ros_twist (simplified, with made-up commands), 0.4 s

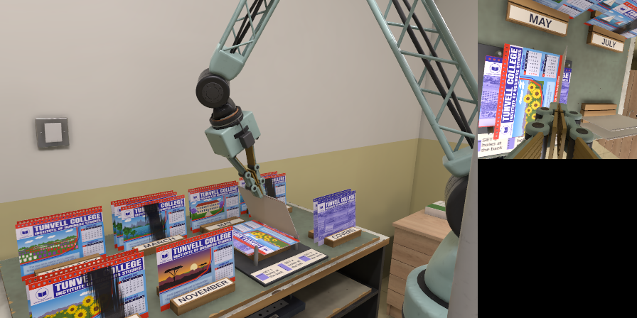R 587 60 206, 0 -48 -88, 1 -88 48, 0. Camera -147 731 498, 76 -62 -20, -63 -78 2

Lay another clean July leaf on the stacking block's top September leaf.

twist: {linear: {x: 0.001, y: -0.001, z: -0.007}, angular: {x: 0.00, y: 0.00, z: 0.00}}
gripper: {position: 0.000}
